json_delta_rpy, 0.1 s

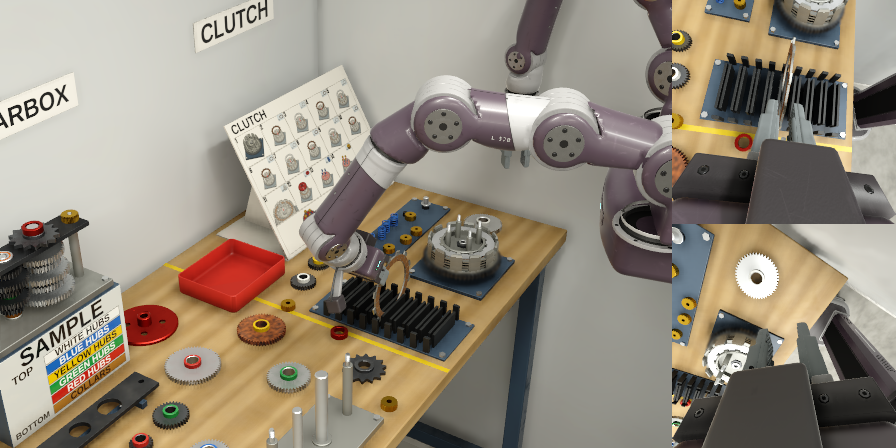R 352 -307 178, 0 -1 -100, -88 -47 1, 30. L 506 134 131, -15 -69 -70, -98 21 0, 16. Base. Camera 90 1446 1019, 30 -81 -50, -94 -35 0

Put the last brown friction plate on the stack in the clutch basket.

{"left": {"position": {"x": -1.1, "y": -4.5, "z": -4.3}}}
